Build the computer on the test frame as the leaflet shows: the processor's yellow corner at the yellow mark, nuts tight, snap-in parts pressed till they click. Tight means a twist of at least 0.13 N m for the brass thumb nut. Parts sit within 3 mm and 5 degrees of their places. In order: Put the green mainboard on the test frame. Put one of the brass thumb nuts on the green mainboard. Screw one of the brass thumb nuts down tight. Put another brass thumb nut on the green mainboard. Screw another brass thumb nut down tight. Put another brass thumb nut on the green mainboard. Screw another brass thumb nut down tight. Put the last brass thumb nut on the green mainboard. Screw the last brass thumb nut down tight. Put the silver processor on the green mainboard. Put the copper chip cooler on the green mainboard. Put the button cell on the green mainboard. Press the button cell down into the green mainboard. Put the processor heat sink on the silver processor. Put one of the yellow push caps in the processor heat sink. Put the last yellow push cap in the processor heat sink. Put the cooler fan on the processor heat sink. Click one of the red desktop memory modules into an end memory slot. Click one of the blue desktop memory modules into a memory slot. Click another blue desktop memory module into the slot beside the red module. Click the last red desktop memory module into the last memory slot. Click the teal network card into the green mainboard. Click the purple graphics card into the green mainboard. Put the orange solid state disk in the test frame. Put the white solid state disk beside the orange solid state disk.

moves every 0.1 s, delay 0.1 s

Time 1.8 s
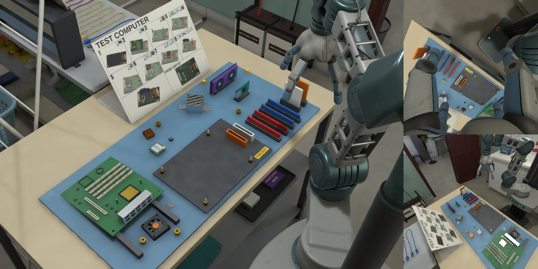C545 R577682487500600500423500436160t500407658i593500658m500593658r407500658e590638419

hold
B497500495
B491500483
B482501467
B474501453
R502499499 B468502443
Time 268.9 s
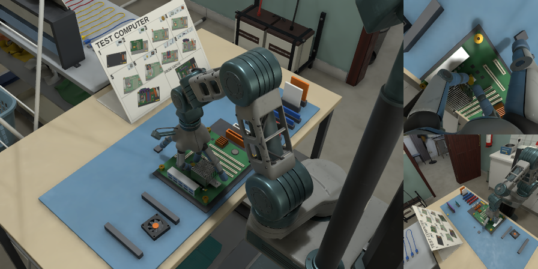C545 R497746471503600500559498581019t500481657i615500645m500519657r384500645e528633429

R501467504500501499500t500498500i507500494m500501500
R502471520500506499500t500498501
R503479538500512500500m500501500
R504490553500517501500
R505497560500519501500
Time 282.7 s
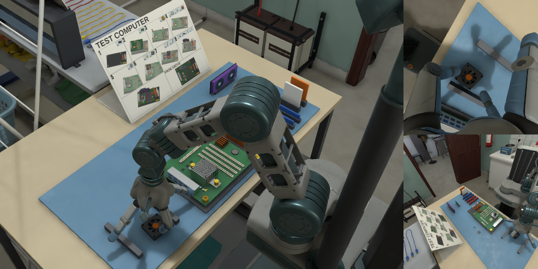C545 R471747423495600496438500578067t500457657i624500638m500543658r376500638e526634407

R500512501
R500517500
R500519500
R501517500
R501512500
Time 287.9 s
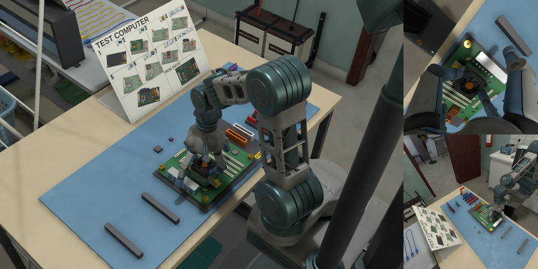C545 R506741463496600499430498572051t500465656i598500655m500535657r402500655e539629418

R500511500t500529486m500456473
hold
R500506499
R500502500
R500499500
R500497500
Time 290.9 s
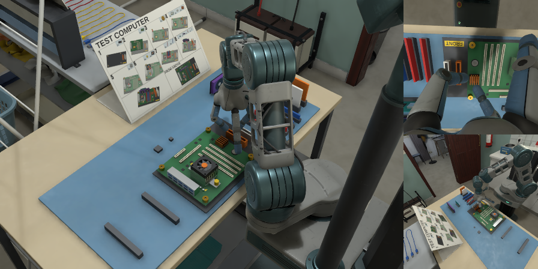C545 R530735500504600493401502484019t500481656i622500640m500518656r378500640e537635443

R531513551497463499500t500499500i501500499m500501500r499500499
R527516544498469499500t500501500i499500500m500498500r499500500
R519517532498477500500t500497502i503500497m500504502r496500497
R511518519499486500500t500501500i499500500m500498500r501500501e502517520
R505515509500493499500t500497501i503500498m500504502r498500498e500512508
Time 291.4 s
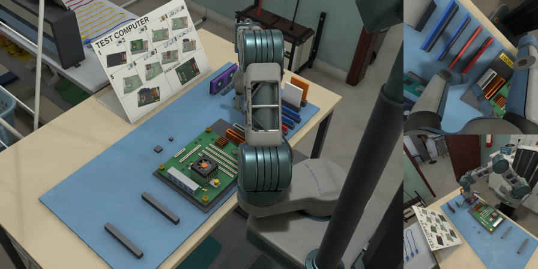C545 R545743525509599490429499430015t500482656i621500640m500516655r377500640e538644468

Rt500501500i501500500m500498500r500500499e499505502
Rt500504498i497500503m500494497r503500503
R500500501501500500500t500507497i493500506m500490495r507500506
R500500500t500499501i502500498m500504502r498500499
hold
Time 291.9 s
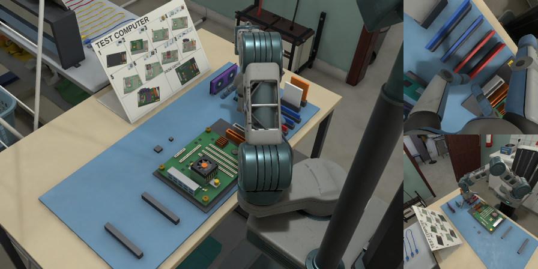C545 R546746527511599490433500426007t500485655i620500642m500511654r380500642e538648470

hold
Rt500498501
hold
hold
hold
R500506500
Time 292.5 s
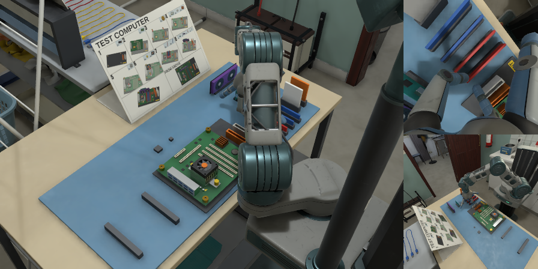C545 R546747527511599491433500426018t500481657i624500638m500518657r376500638e538648470

R499513501
R499515501
R500513500
R501508499
hold
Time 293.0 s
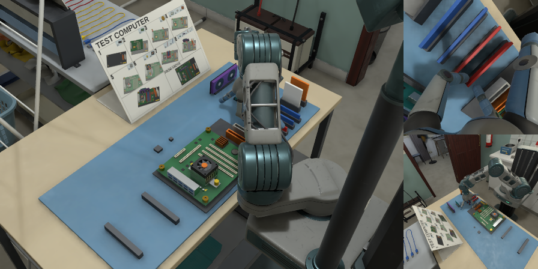C545 R546752527511599491433500426018t500481657i624500638m500518657r376500638e538650472

hold
Rt500505500m500495500
hold
Rt500505500m500495500
Rt500505500m500495500
Rt500505500m500495500
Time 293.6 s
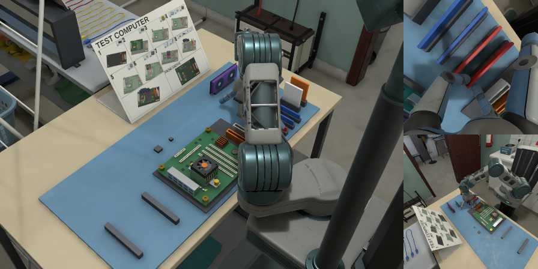C545 R546753527511599491433500426009t500486657i624500638m500514658r376500638e538650472

Rt500505500m500495500
Rt500505497i499500501m500492495
Rt500515490i494500505m500476483r503500502
Rt500524482i493500506m500463469r506500505
Rt500527480i493500506m500460466r507500506
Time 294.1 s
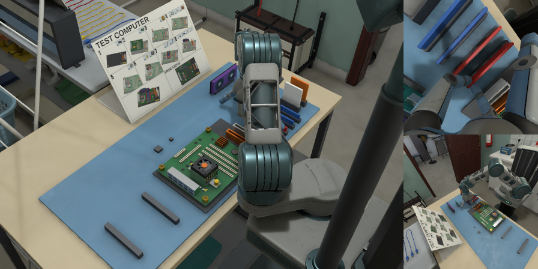C545 R546753527511599491433500426001t500491657i623500639m500510657r377500639e538650472

Rt500526481i493500505r507500505
Ri493500505r507500505
Ri493500505r507500505
Ri493500505r507500505
Ri493500505r507500505
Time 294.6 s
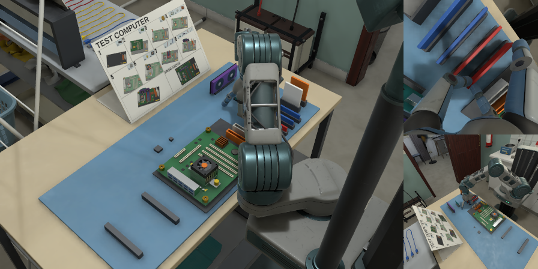C545 R546753527511599491433500426000t500491656i612500648m500509657r387500647e538650472

R500498500i493500504r507500504
R500490500i494500504r507500504
R498481499i495500503r506500503
R492473493i496500502r506500503
R484470484500500501500i499500500r505500502
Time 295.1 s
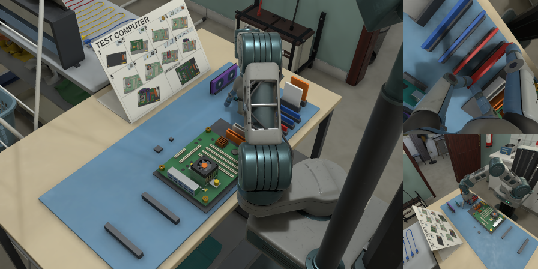C545 R546749527511599491433500426000t500491656i603500654m500509657r398500653e538648471

R472475471
R462483460501500501500i498500501r502500501
R456490455
R456493454500500501500e492490461
R456495454500500501500e493492463
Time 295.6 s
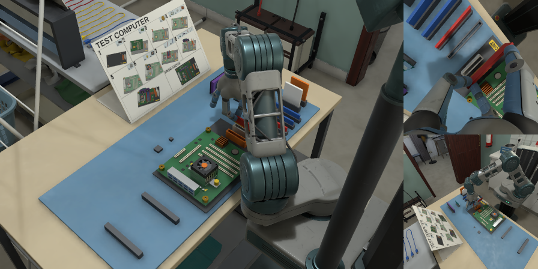C545 R530738511509599493433501426000t500492656i600500655m500509657r402500656e534639453

R456497454500500502500e495494466
R459502457
R465508463500500501500
R476513476
R487515488
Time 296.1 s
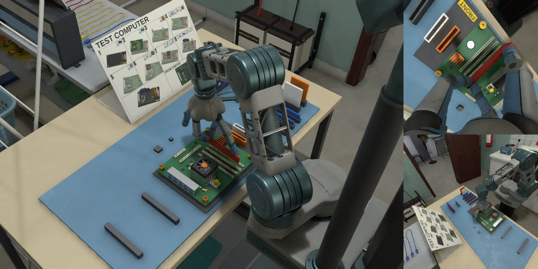C545 R508738488507600494433501426000t500492656i599500656m500509657r403500656e530636436

R496511496
hold
R500500500
hold
R500500501
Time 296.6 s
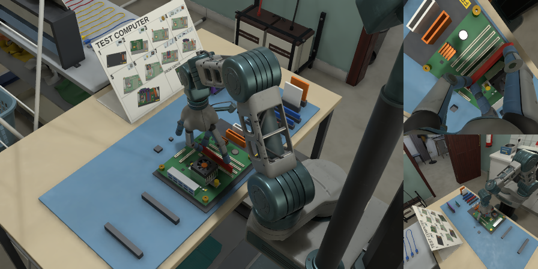C545 R505742484507600494433500426000t500492656i599500656m500509657r403500656e529637436

R501503501498500501500
R501506501497500502500
R501508501
R501507500499500500500
R502505499
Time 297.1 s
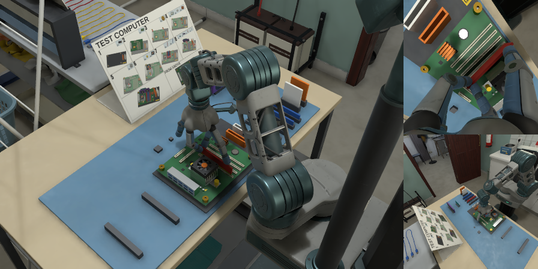C545 R505744485505599491433497426000t500492656i599500656m500509657r403500656e529638438

R502503499
R502501499
hold
hold
R499502501498500498500
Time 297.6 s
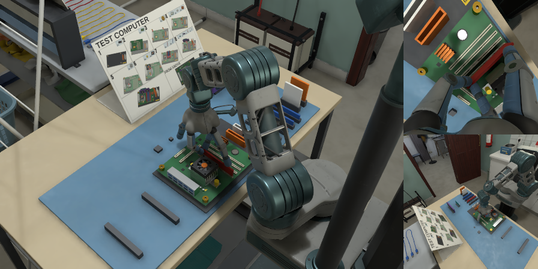C545 R505746484506599491433497426000t500492656i599500656m500509657r403500656e529638439

R498504501497500496500
R499504501497500497500
R500501500
hold
hold
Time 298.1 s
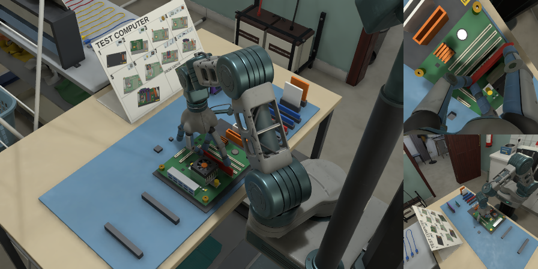C545 R505747484509599487433497426000t500492656i599500656m500509657r403500656e526640442

Rt500519487m500468476
Rt500507496m500488493
Rt500499500m500501500
Rt500497500m500503500
Rt500496500m500504500
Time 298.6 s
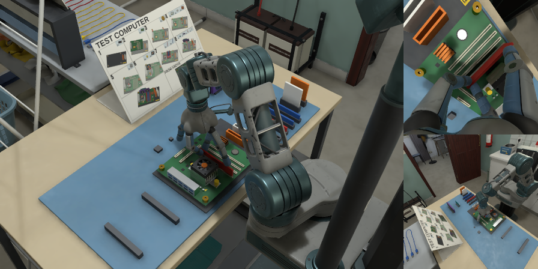C545 R505747484509599487433497426002t500490656i599500656m500511657r403500656e526640442

hold
Rt500498500i503500498m500503500r497500498
Rt500498500i514500492r486500492
Rt500498500i518500489m500502500r485500491
Rt500498501i518500487r481500488
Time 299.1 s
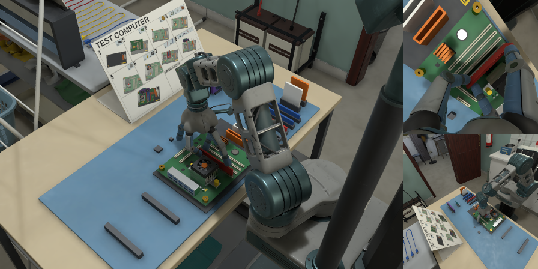C545 R505747484509599487433497426010t500486656i603500653m500515657r399500654e526640442

Ri510500492r486500490
Rt500499501i508500493r490500492
Rr495500495
R500499501i504500497
R500493501r498500498
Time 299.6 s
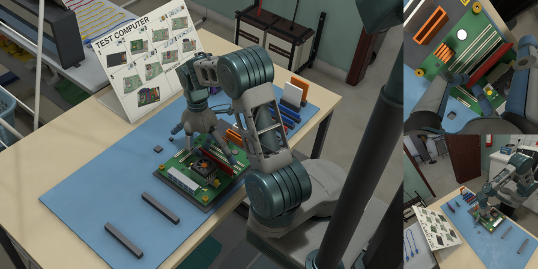C545 R505747484509599487433497426014t500483658i622500640m500516657r378500640e526640442

R501485500501502499500
R503482497502513499500
R505483494504525499500
R509488492505535499500
R511493490506542498500
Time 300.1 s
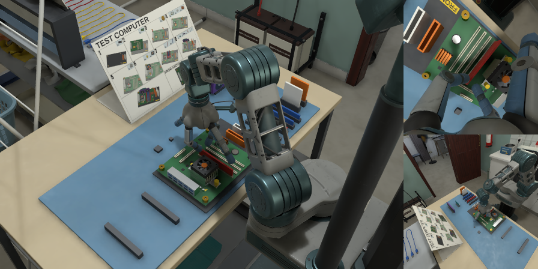C545 R506740484508599489420500440014t500483658i624500638m500516657r376500638e529636437

R510496490506544499500
R510497491506545499500e514496482
R510497491505545500500e514495482
R511498490505544501500
R509502492504541502500
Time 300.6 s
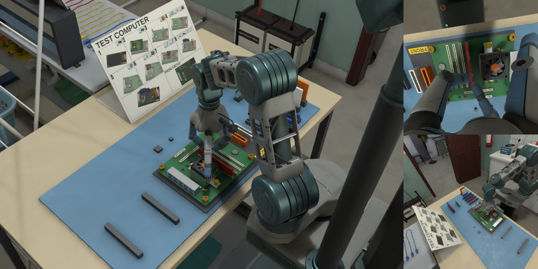C545 R511738479503600496401504517014t500483658i624500638m500516657r376500638e536632428

R508505493503535502500
R506508494501524501500
R503511497500513500500
R501512499500506500500
R500511500
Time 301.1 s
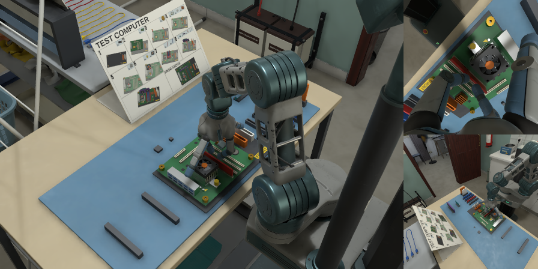C545 R515741475500600500424500566014t500483658i624500638m500516657r376500638e539630424

R500510500
R500509500m500501501
R500510500
Rt500499501
Rt500498501
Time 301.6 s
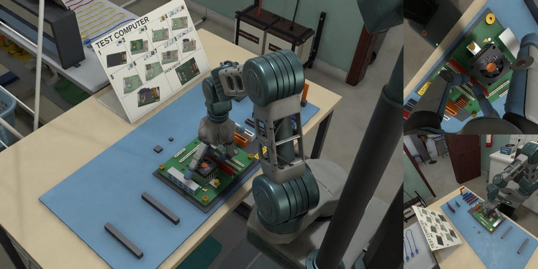C545 R515744475500600500426500567013t500484657i624500638m500516657r376500638e538631426

hold
R500508500t500496501m500503501
R500500500m500504502
R502491501500500500500t500496502m500505502
R509480507501505501500t500496502
R518475513501512501500t500500501m500501500
R531483524501520502500t500501499m500499499
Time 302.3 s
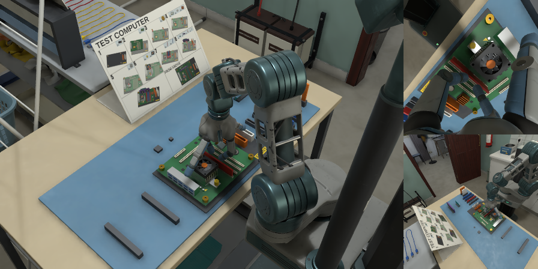C545 R516740476499600501428499569021t500480658i624500638m500520658r376500638e539630424

R541493533500527502500t500502499
R547500537500531503500e508503522
R549504537501533503500e507503528
R549505536501533503500e506502533
R549505538500532503500e507503536
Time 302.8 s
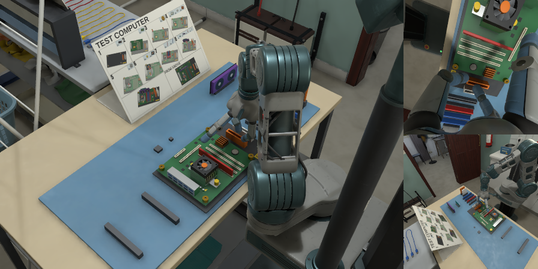C545 R538736493495600503470496595019t500481658i624500638m500519657r376500638e543629432

R549505538500532503500e509504540
R549505537500533504500
R548506537500532504500
R547508536500531504500
R541511531500527504500
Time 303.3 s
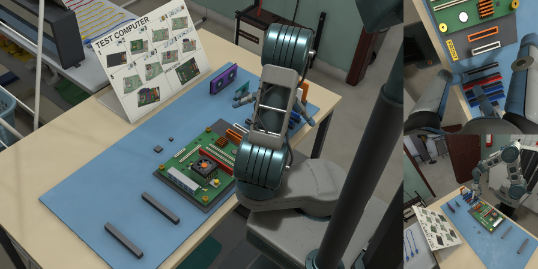C545 R564739513491599506530497595019t500481658i624500638m500519657r376500638e550632453

R533514525499522503500
R521515516500514502500
R511515509500507501500
R505510503501503500500
hold
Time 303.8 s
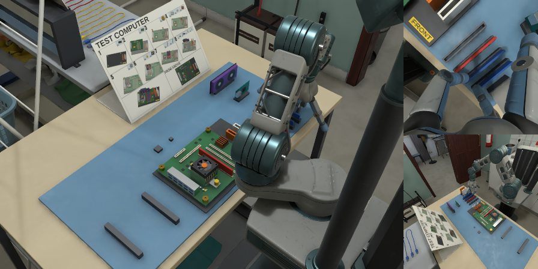C545 R579746524489599508561501579019t500481658i624500638m500519657r376500638e559638468

hold
hold
R499506500
R499513500
R499515500
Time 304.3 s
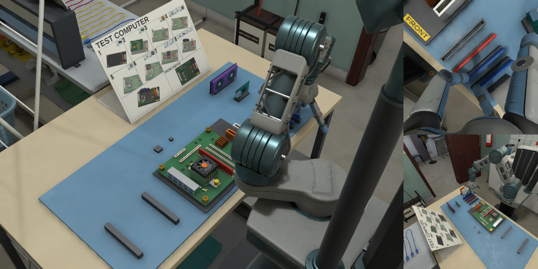C545 R579747524489599509561500579019t500481658i624500638m500519657r376500638e560638469

R500513500
R500507500
R500503500
hold
Rt500505500m500495500
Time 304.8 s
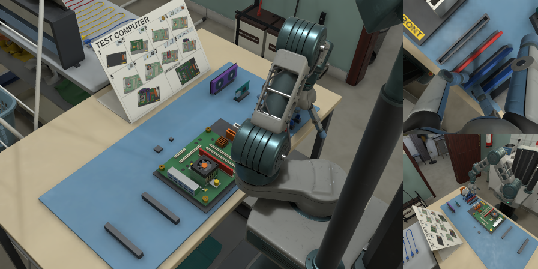C545 R579753524489599509561500579019t500481658i624500638m500519657r376500638e561640471

hold
Rt500506500m500495500
Rt500506500m500495500
Rt500506500m500495500
Rt500506500m500495500
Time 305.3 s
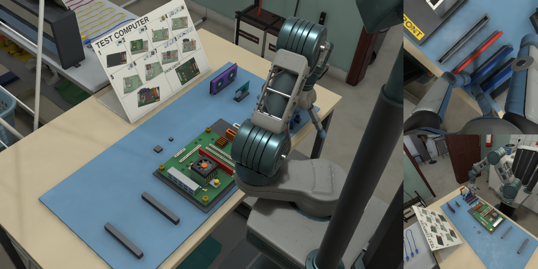C545 R579753524489599509561500579006t500488658i624500638m500513657r376500638e561640471

Rt500506497m500492496
Rt500516489i497500503m500475483r503500503
Rt500525480i494500505m500462468r506500505
Rt500527479i493500506m500460465r507500506
Rt500527480i493500505r507500505
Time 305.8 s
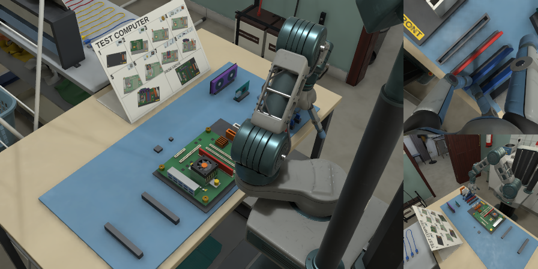C545 R579753524489599509561500579000t500492657i621500641m500510657r379500641e561641471

Ri493500505r507500505
Ri493500505r507500505
Ri493500505r507500505
Ri493500505r507500505
R500498500i493500504r507500504
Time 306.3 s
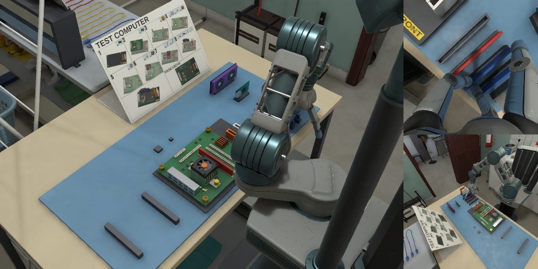C545 R579753524489599509561500579000t500492656i611500649m500510657r389500649e561641471

R500490500i493500504r507500504
R500480499
R496468495i495500503r505500503
R490459490499500500500e485485473
R479458478499500499500
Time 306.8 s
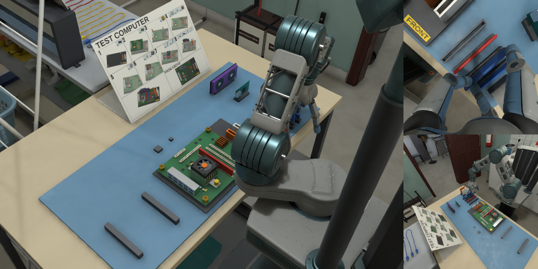C545 R579745524489599509561500579000t500492656i602500654m500510657r398500654e559637467

R468462467
R461469460
R458475456498500500500
R457480455498500499500
R456483454
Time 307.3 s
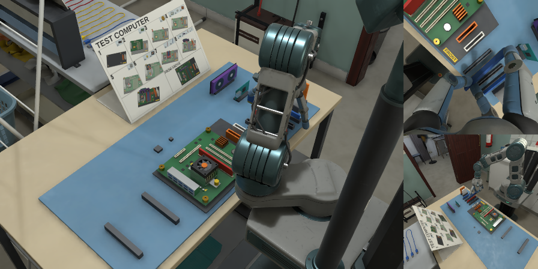C545 R562726507491599508562499579000t500492656i599500655m500510657r401500655e545627442

R455485453498500500500
R455487453498499500500
R456492455498499499500
R460498458
R472510470
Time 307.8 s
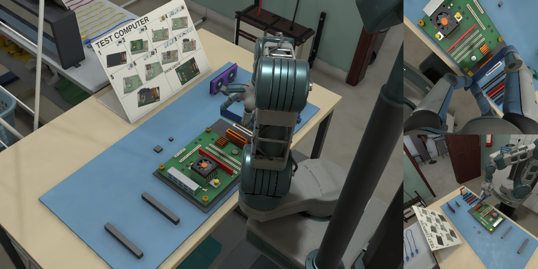C545 R538719482493600507561499579000t500492656i599500655m500510657r401500655e540626412

R485522484
R494529495e505498514
R498530499e505499520
R500530499e502501521
R500529501e500502520
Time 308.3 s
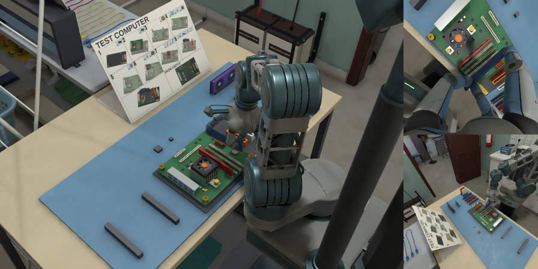C545 R530730473493600505561500579000t500492656i599500655m500510657r401500655e543625410

R500526501e501503519
R501522499e500503516
R501513499e500502509
hold
hold
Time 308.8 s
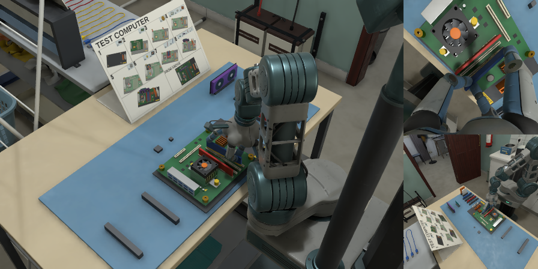C545 R530742473493600505561500579000t500492656i599500655m500510657r401500655e543626419

R500499500
hold
R499503500502502500500
R500506499503503500500
R500507499
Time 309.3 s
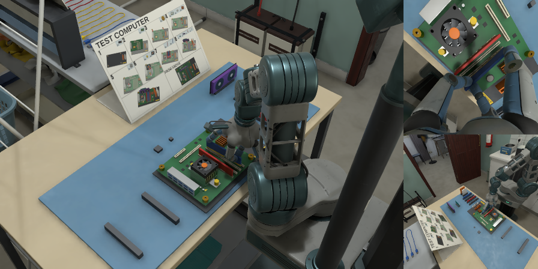C545 R530743474493600507562499578000t500492656i599500655m500510657r401500655e543626419

R499507501e503503503
R498505502501500500500t500526481m500460465
R498502502
hold
hold
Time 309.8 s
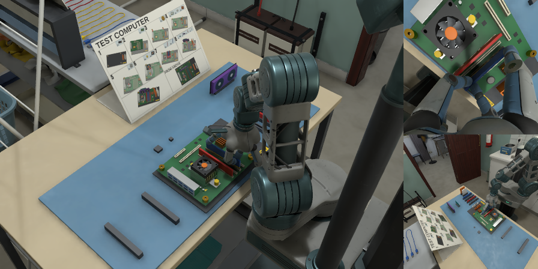C545 R530746474493599509563497577000t500492656i599500655m500510657r401500655e544628420

hold
R501503500502500503500
R502505499503500504500
R501503499503500503500
hold
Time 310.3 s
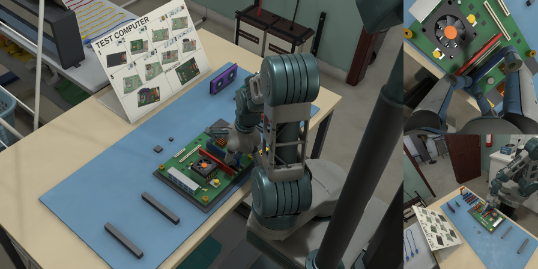C545 R530747474490599512563497577000t500492656i599500655m500510657r401500655e545627420

hold
hold
Rt500514492m500477485
Rt500501500m500501500
Rt500498500m500502500
Rt500496500m500504500
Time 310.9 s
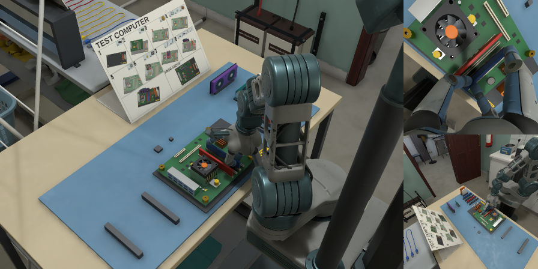C545 R530747474489599513563497577002t500491657i599500655m500512657r401500655e545627420

Rt500494499i507500496m500504499r493500496
Rt500494500i514500492m500505500r486500492
Ri518500488m500503500r482500488
Rt500498501i516500488r484500488
Ri511500491r489500491
